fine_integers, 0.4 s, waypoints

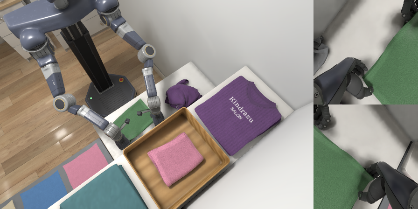R 623 -123 33, -41 -8 -91, 89 16 -42, 53, tips 15 14 124, 21 82 126, 4 82 125, -13 80 122, -27 81 110. L 623 125 32, -41 8 -91, -89 16 42, 50, tips 15 -15 124, 21 -79 125, 4 -80 125, -13 -80 121, -28 -82 109. Base. Camera 963 -87 1286, -30 21 -93, 58 81 0
62266,-12341,3330,-18079,-21710,4784,5302,1502,1417,12425,2124,8203,12580,401,8235,12540,-1271,7957,12178,-2727,8120,10959,62260,12531,3238,18159,-21638,-4813,4981,1455,-1465,12413,2109,-7941,12497,380,-7952,12533,-1283,-7996,12139,-2752,-8197,10944,0,0,0

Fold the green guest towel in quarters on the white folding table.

63583,-12378,3600,-18059,-21687,4807,5150,1485,1433,12420,2124,8103,12580,406,7937,12539,-1268,7977,12181,-2725,8082,10955,62634,12530,3841,18161,-21639,-4814,4977,1470,-1438,12414,2106,-7962,12498,384,-7960,12529,-1280,-8017,12142,-2749,-8216,10941,7,-3,0
